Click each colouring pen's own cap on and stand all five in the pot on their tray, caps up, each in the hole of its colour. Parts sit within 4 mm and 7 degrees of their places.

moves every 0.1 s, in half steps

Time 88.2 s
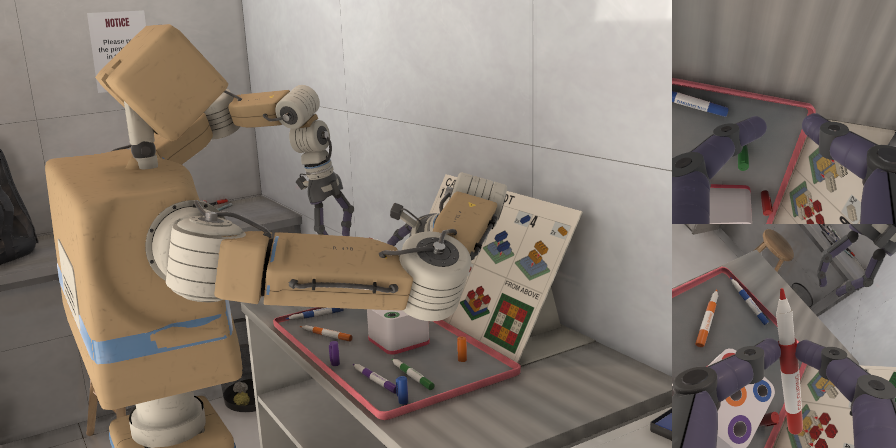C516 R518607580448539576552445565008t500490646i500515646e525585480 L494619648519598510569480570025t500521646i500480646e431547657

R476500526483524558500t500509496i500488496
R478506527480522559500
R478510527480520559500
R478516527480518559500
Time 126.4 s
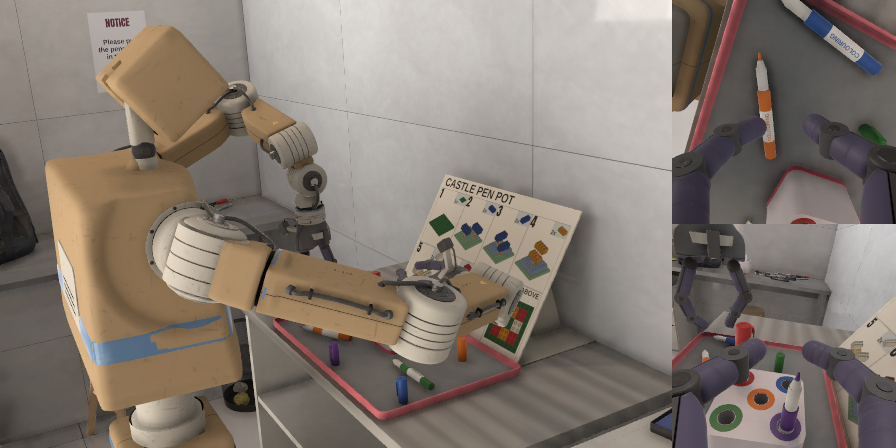C516 R527617579449508585585491552025t500479646i500521647e523595475 L482635604502600501559498581025t500521646i500480646e447544639

R429486508456466481500 L491534478
R435496501450472475500 L495520497
R444496491447478472500e506394547
R460496478447482467500
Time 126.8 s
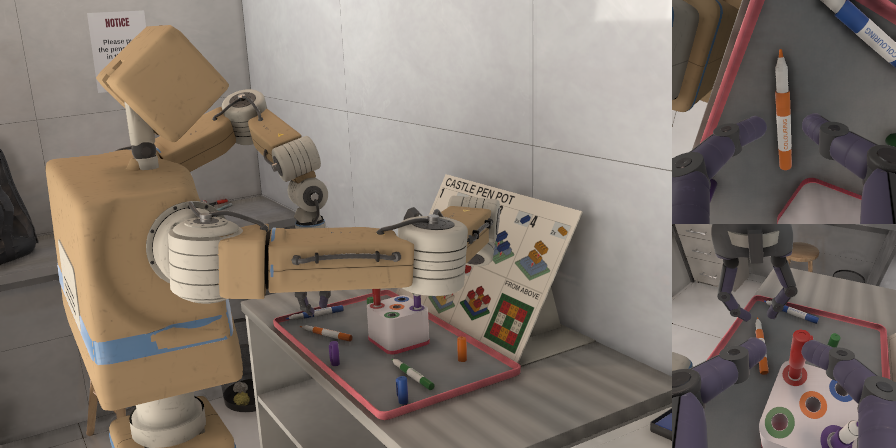C516 R513616579437545564571500570025t500479646i500521647e526574484 L481641601500600500558500582025t500521646i500480646e450548638

R473496469451488465500
R485498462450492460500
R497498456451498458500
R510498452454502457500
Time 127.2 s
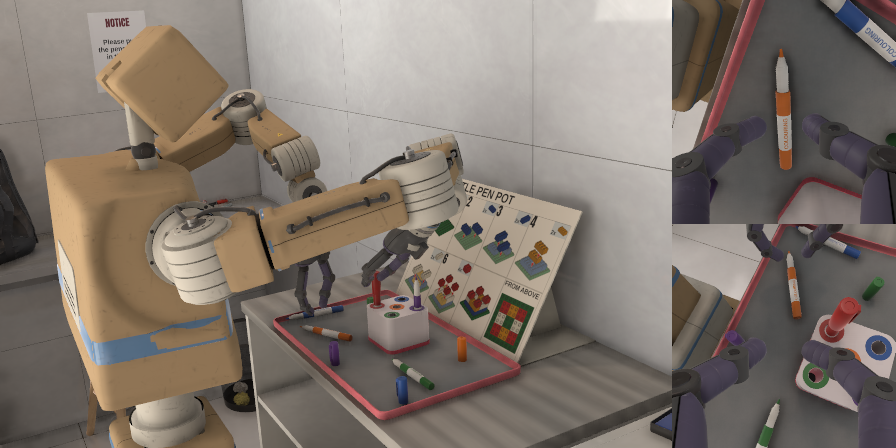C516 R511617570452579538569507572025t500479646i500521647e523555491 L481641601500600500558500582025t500521646i500480646e450548638

R518498449455506456500
R525498445458508455500e463434540 L498498499
R529500445460510454500e462442537
R528500451467510457500e462448533
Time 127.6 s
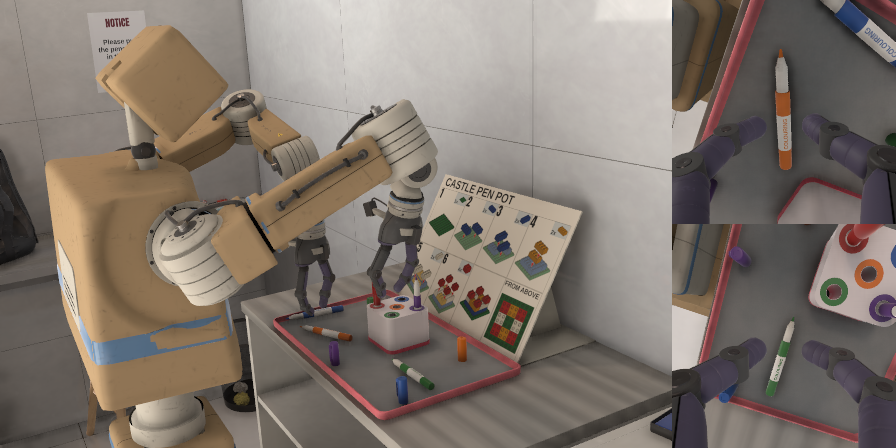C516 R518618558484598511575504566025t500479646i500521647e516540497 L481641601500600500558500582025t500521646i500480646e450548638

R522500464476508468500e469464527
R512500479486506482500e481482520
hold
R496498498
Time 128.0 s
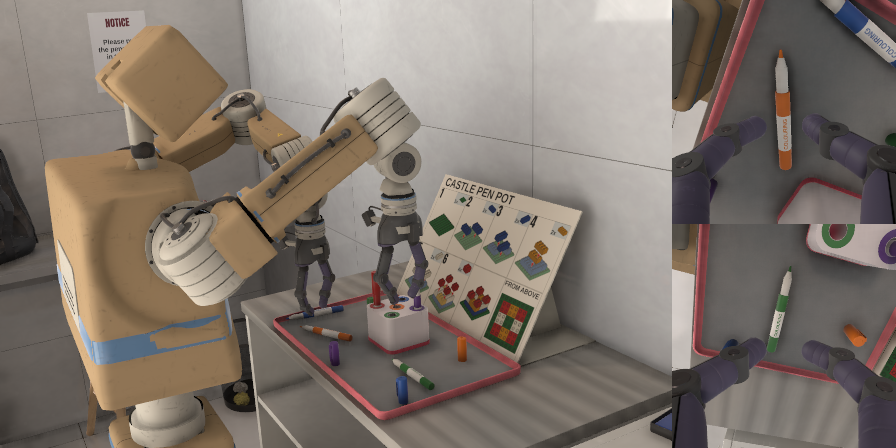C516 R522618553500600500578500562025t500479646i500521647e511535500 L481641601500600500558500582025t500521646i500480646e450548638

hold
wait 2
R496500498
R496500500 L499496502
hold
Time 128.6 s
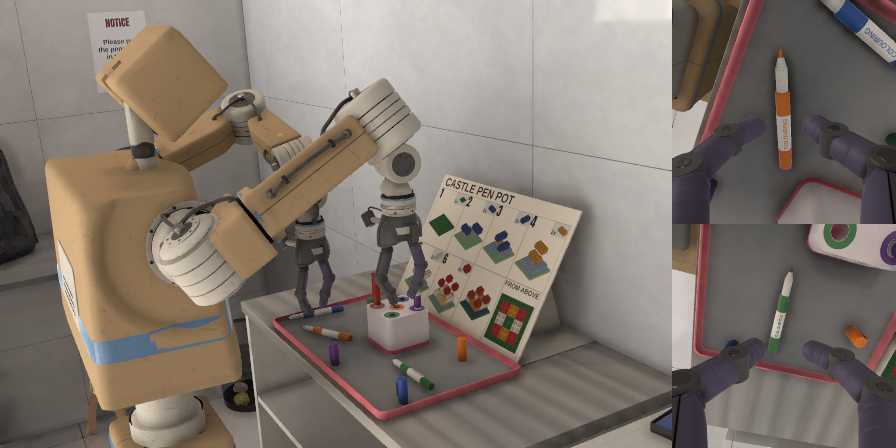C516 R522619553500600500578500562025t500479646i500521647e511535500 L481641601500600500558500582025t500521646i500480646e450548638

hold
hold
L497516496
L497536496
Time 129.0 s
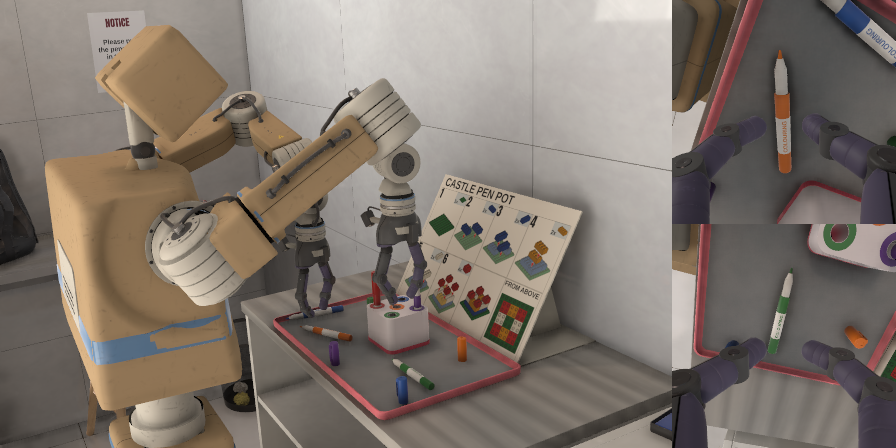C516 R521619553500600500578500562025t500479646i500521647e511535500 L481643601500600500558500582025t500521646i500480646e450549638

L497548496
L496548498
L496536498
L496520498
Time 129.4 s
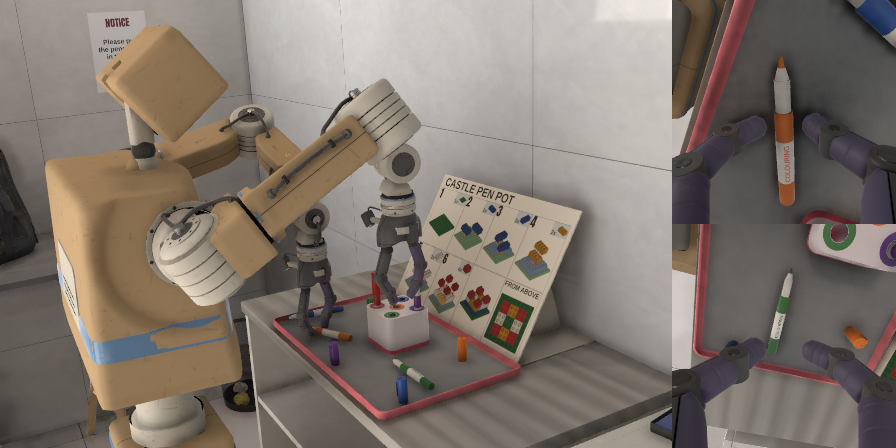C516 R522619553500600500578500562025t500479646i500521647e511535500 L481652601500600500558500582025t500521646i500480646e453556638

L498506499
hold
hold
hold
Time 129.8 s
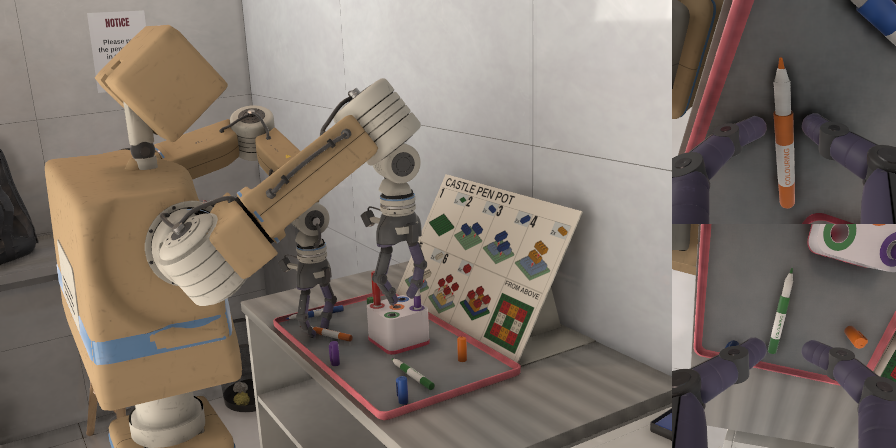C516 R522619553500600500578500562025t500479646i500521647e511535500 L481653601500600500558500582025t500521646i500480646e453556638

hold
hold
Li500500501
hold
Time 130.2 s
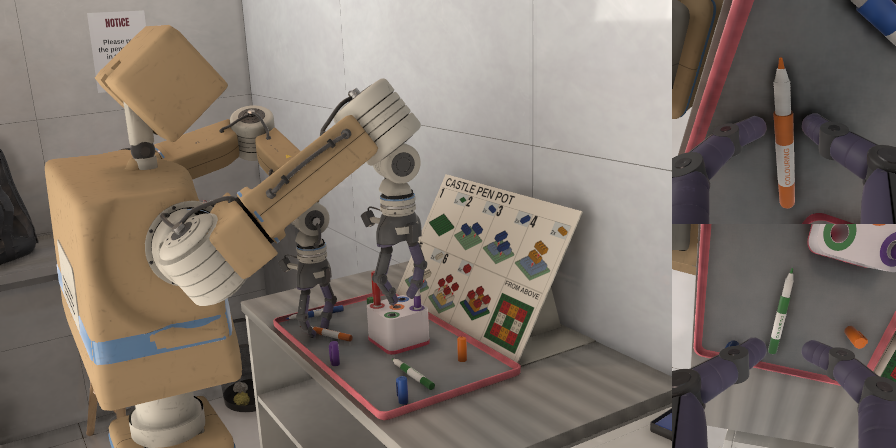C516 R522619553500600500578500562025t500479646i500521647e511535500 L481653601500600500558500582025t500521646i500480646e453556638

hold
Lt500499501
hold
Lt500499500
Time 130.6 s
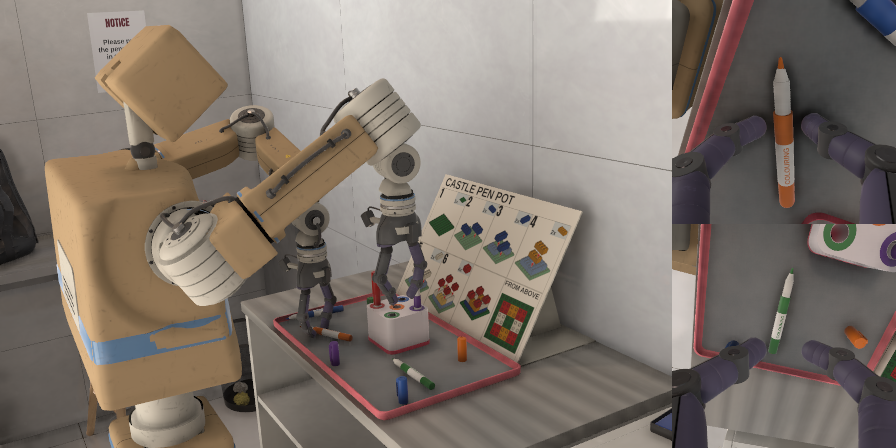C516 R522619553500600500578500562025t500479646i500521647e511535500 L481653601500600500558500582025t500521647i500479647e453556638

hold
hold
Lt500494500i500506500
hold
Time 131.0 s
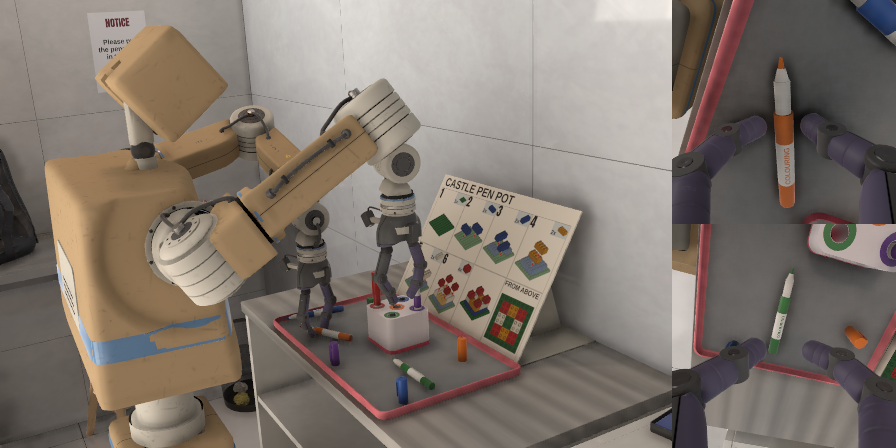C516 R522619553500600500578500562025t500479646i500521647e511535500 L481653601500600500558500582022t500519646i500480647e453556638

hold
Lt500494500i500506500
Lt500494500i500507500
Lt500494499
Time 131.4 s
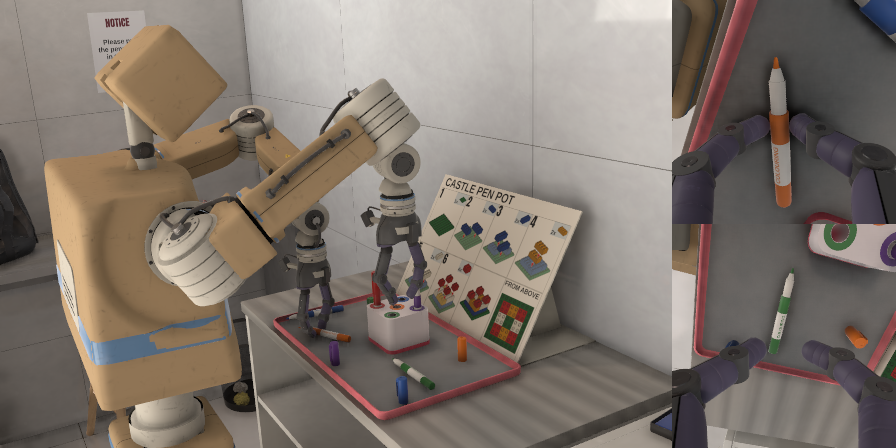C516 R521619553500600500578500562025t500479646i500521647e511535501 L481652600500600500558500582013t500511647i500482648e453556638

Lt500494499i500507499
Lt500498499i500505498
Lt500496498i500510496
L499502502501500498500t500493497i500515494
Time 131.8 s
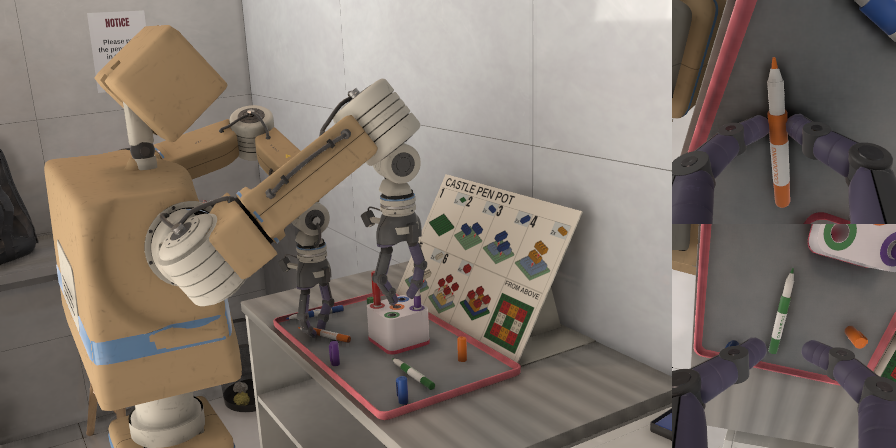C516 R522619553500600500578500562025t500479646i500521647e511535501 L481653600500600500558501582010t500509646i500483647e453556638

Lt500492497i500517494
hold
Lt500492497i500515495
hold
hold
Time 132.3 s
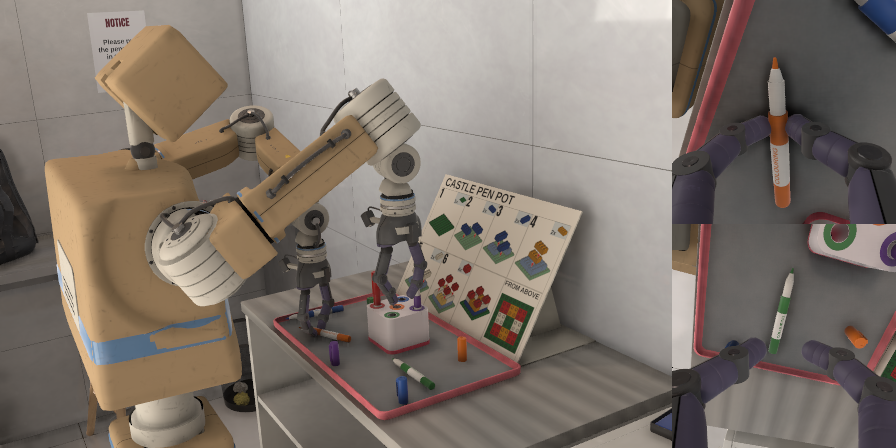C516 R522619553500600500578500562025t500479646i500521647e511535500 L481653600500600500558500582008t500509646i500484647e453556638

L498480499
L500458496497496501500
L508444475483480498500e482472514
L515438452470464497500e478486527
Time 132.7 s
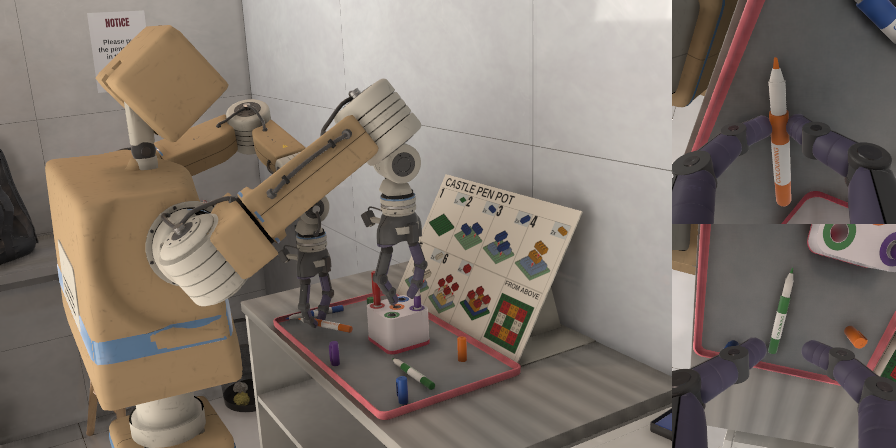C516 R522619553500600500578500562025t500479646i500521647e511535500 L482646598501600494552504585008t500509646i500484647e451552639

R496498498 L518442440462456495500e476504535
L520452436457450497500e477518538
L523456440455448500500
L525460443457448501500
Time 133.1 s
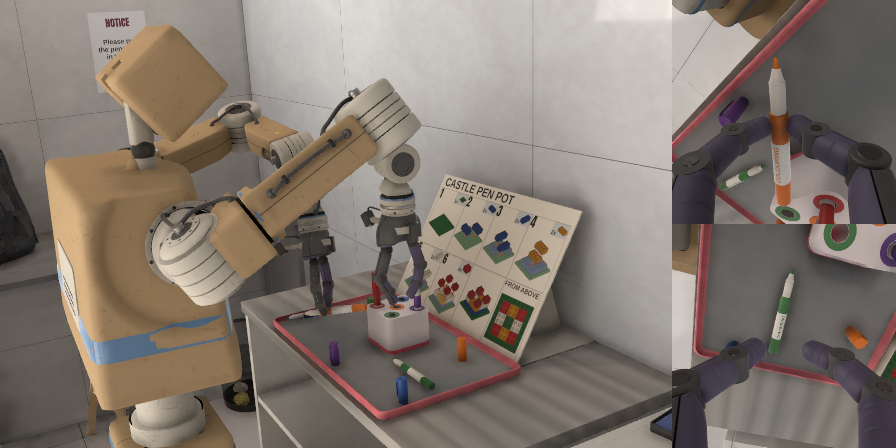C516 R521619553500600500578500562025t500479646i500521647e511535500 L487635584510594467520530593008t500509646i500484647e446555647

L526464448455448505500
L525466454454448507500
L526468461455448509500
L527472467456448512500
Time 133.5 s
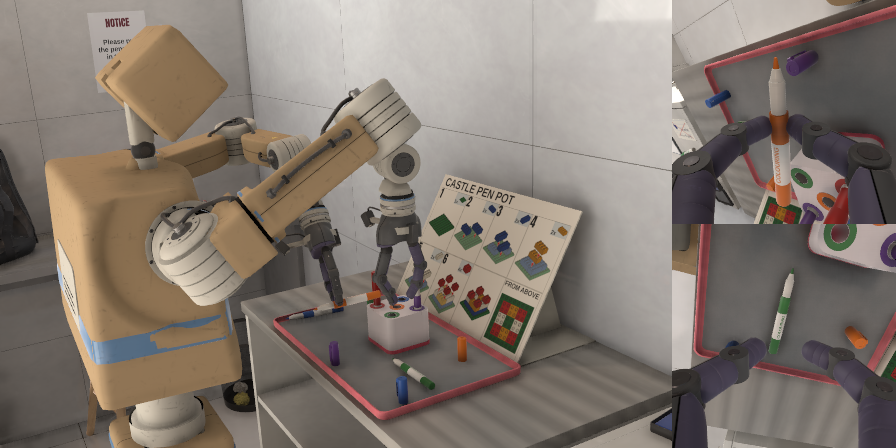C516 R521619553500600500578500562025t500479646i500521647e511535500 L494627574523580445483559579008t500509646i500484647e442564653

L527474471455450514500
L528474478455450516500
L528476485456452516500e478544518
L528478489455452518500
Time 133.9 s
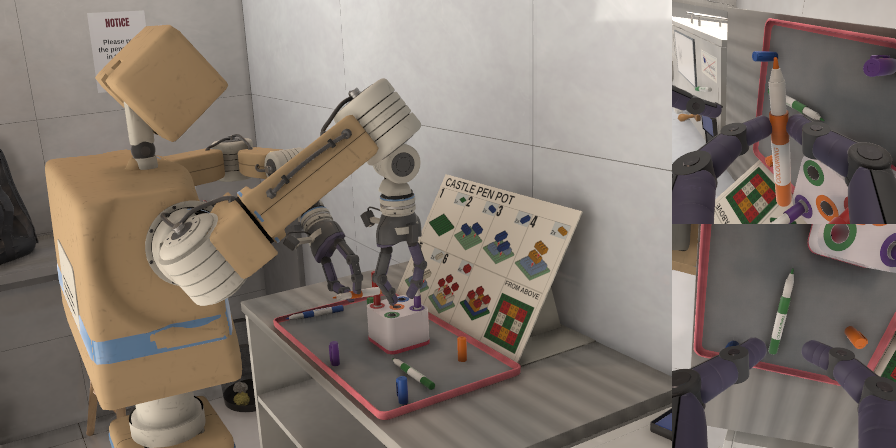C516 R521619553500600500578500562025t500479646i500521647e511535500 L500622569536566433454574549008t500509646i500484647e438574657

L529478494455452518500
L529478501453454519500
L529480505453456519500
L529482510455456520500t500491495i500513495
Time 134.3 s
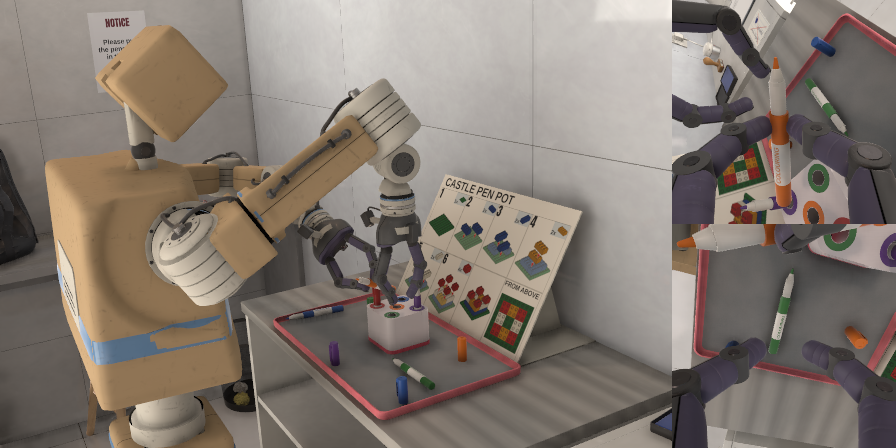C516 R521619553500600500578500562025t500479646i500521647e511535500 L508617569554546429432573496008t500509646i500485647e433585660

L529482514454456522500
L527484518452456521500
L526486524451458518500e477538502
L523486529451458518500e478536500
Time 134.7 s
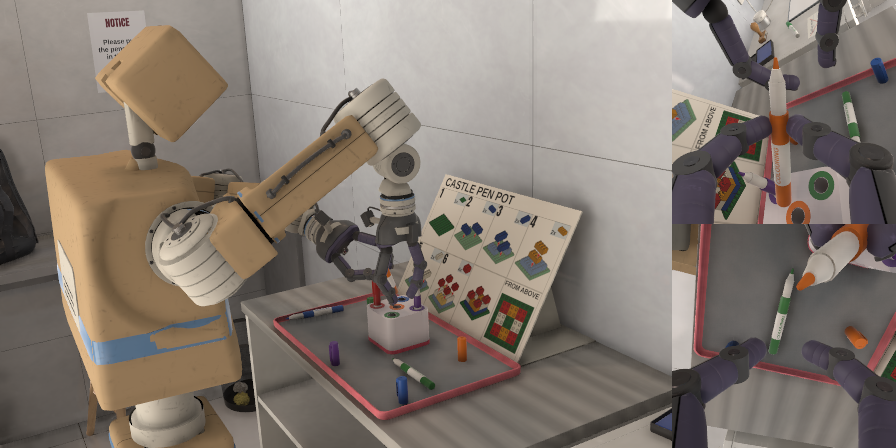C516 R521619553500600500578500562025t500479646i500521647e511535500 L515614574570532436430552450008t500509646i500484647e428593660

R499498497 L523488531450458520500
L523490536450458520500
L522494537450460520500
L521500535451462518500
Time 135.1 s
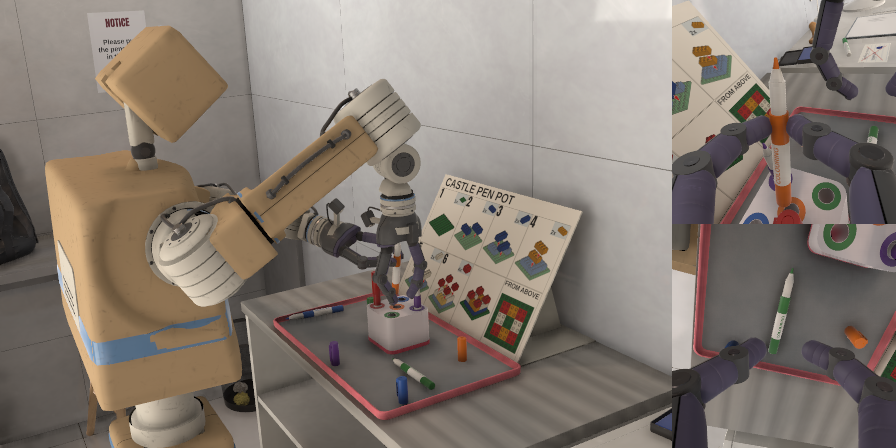C516 R522619553500600500578500562025t500479646i500521647e511535500 L520612582583522450446516417008t500509646i500484647e423601659

L514512522468474511500
L505522509487488505500
L500514500
L499504497
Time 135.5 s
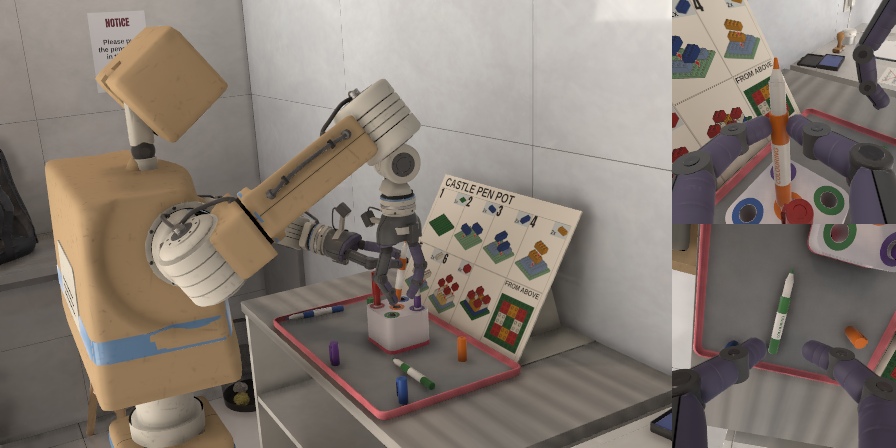C516 R522619553500600500578500562025t500479646i500521647e511535500 L522616586588520457456500410008t500509646i500484647e421607657

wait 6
L499496497
hold
hold
hold
L495504493
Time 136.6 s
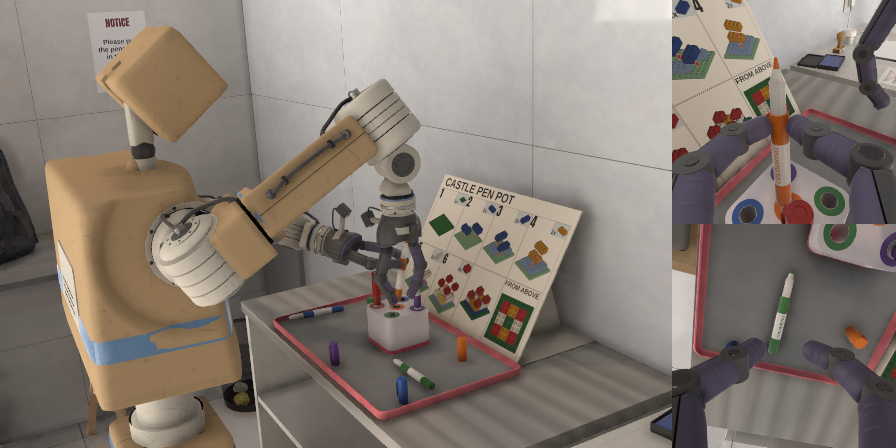C516 R522619553500600500578500562025t500479646i500521647e511535500 L523616586588520457456500410008t500509646i500484647e421607657

L494510490
L495510493
L497506496
L500504496
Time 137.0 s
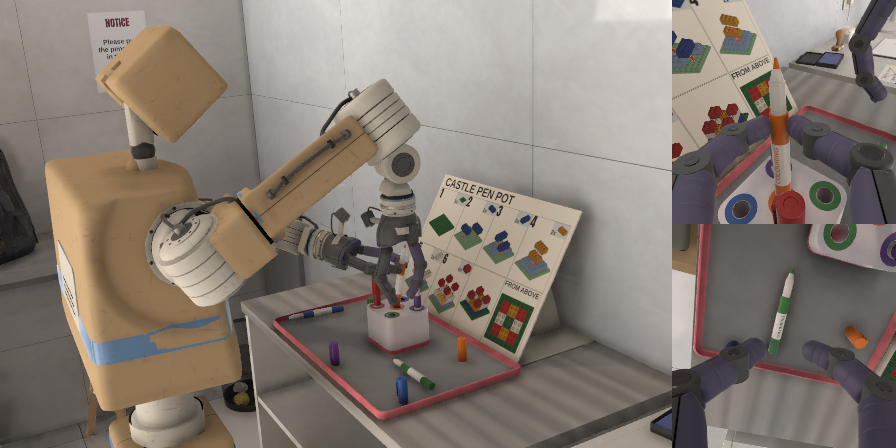C516 R522619553500600500578500562025t500479646i500521647e511535500 L522618585588520457456500410008t500509646i500484647e421609656

L502502496
L499502497497500496500
L496502500495500491500
L490502502494500486500
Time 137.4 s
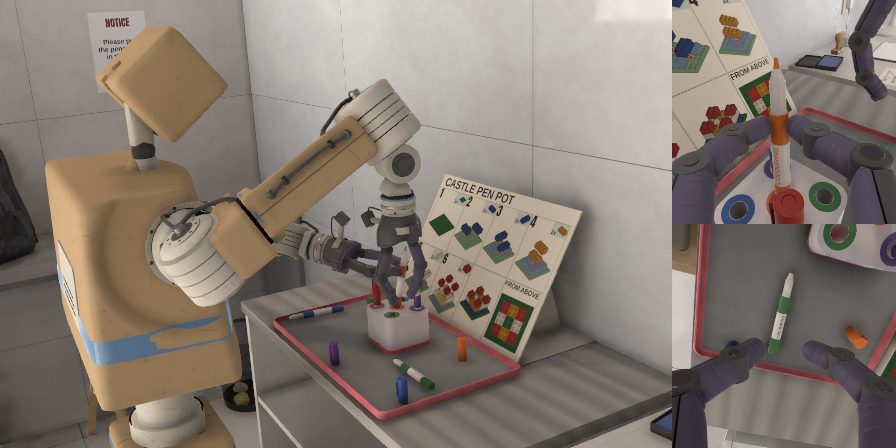C516 R522619553500600500578500562025t500479646i500521647e511535500 L522619585588516456456500410008t500509646i500484647e420611656

L487502505492498485500
L490500502496498489500
L496498500
hold
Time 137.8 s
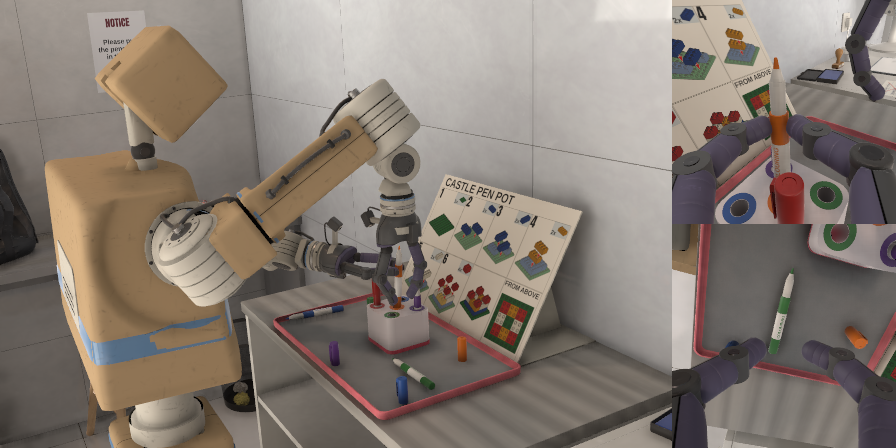C516 R522619553500600500578500562025t500479646i500521647e511535500 L520619586590508457456500410008t500509646i500484647e416615654

hold
L494504499496500494500e496502498
L490512502494500490500e487514494
L489528504494500490500e482524487
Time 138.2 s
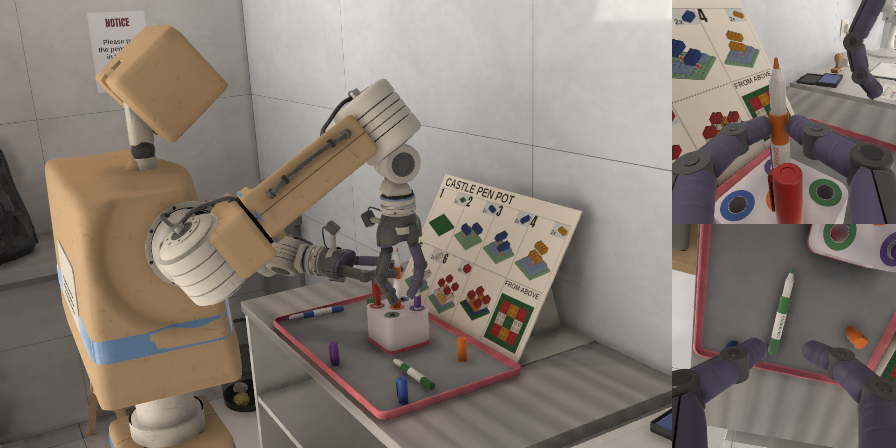C516 R522619553500600500578500562025t500479646i500521647e511535500 L519621586590504456456500410008t500509646i500484647e414616654

L493542501497500492500
L496552498
L498552499
L498538499
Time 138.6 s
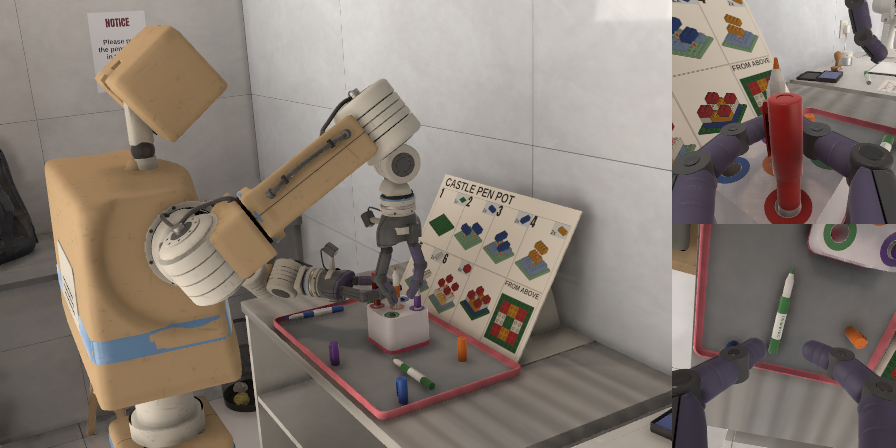C516 R522619553500600500578500562025t500479646i500521647e511535500 L519630586590500456456500410008t500509646i500484647e411621650

L499520497
L499508497
hold
hold
Lt500493497i500510497
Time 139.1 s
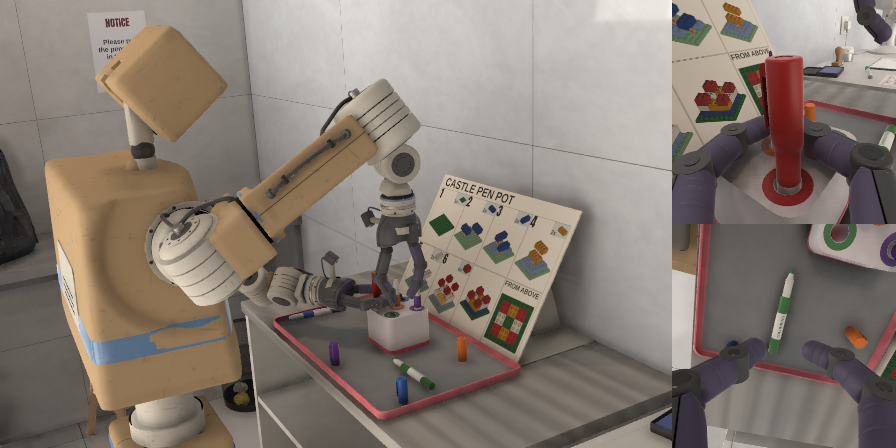C516 R522619553500600500578500562025t500479646i500521647e511535500 L519634586590500456456500410008t500509646i500484647e411623649

Lt500498499i500503499
Lt500501500i500499500
Lt500503500i500497500
Lt500505500i500495500
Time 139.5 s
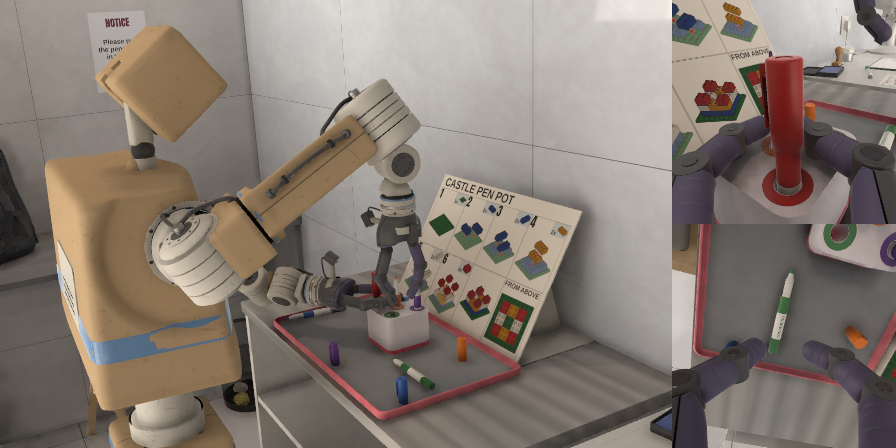C516 R522619553500600500578500562025t500479646i500521647e511535500 L519634586590501456456500410012t500511646i500483647e411623649

Lt500511500i500493500
Lt500509500i500497499
Li500500499
L499494497i500502500
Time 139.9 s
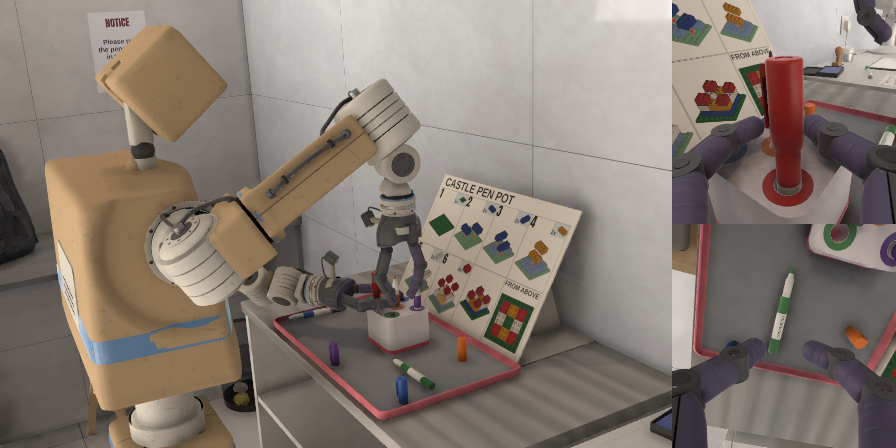C516 R522619553500600500578500562025t500479646i500521647e511535500 L519634586590501456456500410026t500521646i500478646e411623649

L496474498
L496452498
L496432500e508472524
L491424500503502499500e510464529
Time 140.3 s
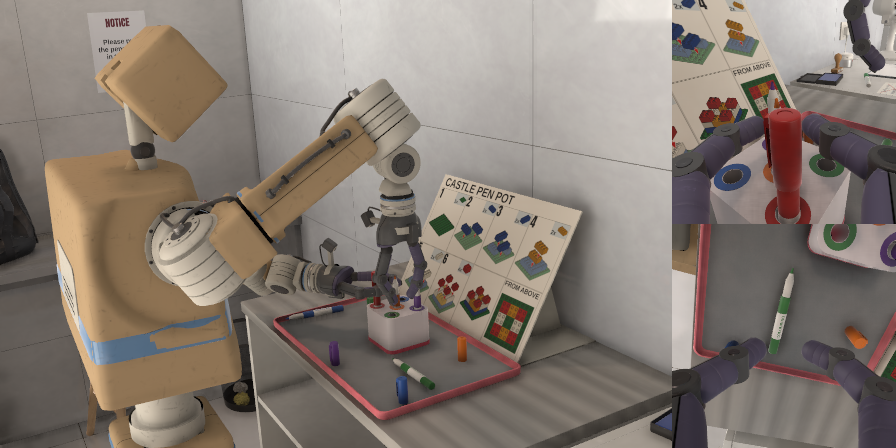C516 R522619553500600500578500562025t500479646i500521647e511535500 L518626586590500456456500410025t500521646i500479647e411619652

L478440487516516495500
L467464473533528487500
L466490461542538483500
L470504456546542483500
